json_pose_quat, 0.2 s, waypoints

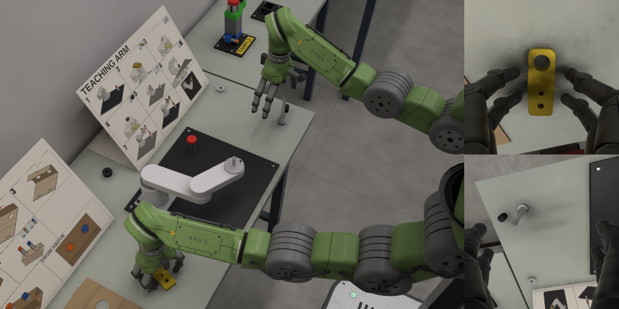R 581 -239 148, 0 0 -100, 17 98 0, 126, tips 18 -74 147, 18 74 147, -18 74 147, -18 -74 147. L 626 330 15, 1 0 -100, -35 -94 0, 52, tips 18 35 147, 18 -34 147, -18 -34 147, -18 34 147. Base. Camera 239 686 1155, 28 -54 -80, -89 -46 0
{"right": {"position": [0.581, -0.239, 0.148], "rotation": [0.001, -0.088, -0.996, 0.000], "gripper": 0.126, "thumb": [0.018, -0.074, 0.147], "index": [0.018, 0.074, 0.147], "middle": [-0.018, 0.074, 0.147], "ring": [-0.018, -0.074, 0.147]}, "left": {"position": [0.626, 0.330, 0.015], "rotation": [0.001, -0.984, 0.175, -0.004], "gripper": 0.052, "thumb": [0.018, 0.035, 0.147], "index": [0.018, -0.034, 0.147], "middle": [-0.018, -0.034, 0.147], "ring": [-0.018, 0.034, 0.147]}, "base": [0.000, 0.000, 0.000]}

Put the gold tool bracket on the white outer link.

{"right": {"position": [0.582, -0.239, 0.147]}, "left": {"position": [0.627, 0.330, 0.014], "gripper": 0.044, "thumb": [0.018, 0.029, 0.147], "index": [0.018, -0.028, 0.147], "middle": [-0.018, -0.028, 0.147], "ring": [-0.018, 0.028, 0.147]}}
